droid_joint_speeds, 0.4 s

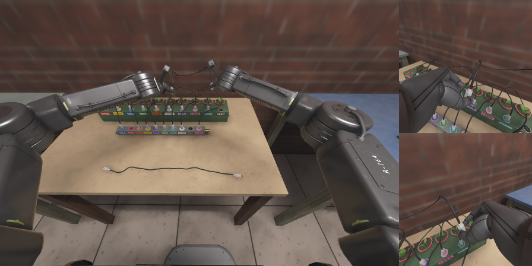R joints 86 23 -85 75 37 -58 124, 738 -58 1081, 50 55 -67, 74 -67 0, 3, tips 13 28 104, 13 50 105, 5 38 52, -9 36 47, -18 35 43. L joints 91 40 -92 93 39 -56 130, 692 126 1083, 50 -55 -67, -75 -66 0, 2, tips 13 -30 104, 13 -52 105, 6 -38 53, -8 -36 47, -18 -35 43. Torso joints 739. Base. Camera 137 -2 1408, 68 1 -73, 1 -100 0

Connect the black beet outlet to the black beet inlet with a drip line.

[0.01, 0.00, 0.00, 0.02, -0.01, -0.02, 0.01, 1.00, 0.000, 0.000, 0.000, 0.000, 0.000, 0.000, 0.000, 0.000, 0.000, 0.000, 0.000, 0.000, 0.000, 0.000, 0.000, 0.00, 0.02, 0.00, 0.03, 0.00, 0.00, 0.01, 1.00, 0.000, 0.000, 0.000, 0.000, 0.000, 0.000, 0.000, 0.000, 0.000, 0.000, 0.000, 0.000, 0.000, 0.000, 0.000, 0.000, 0.091, -0.169, 0.004]
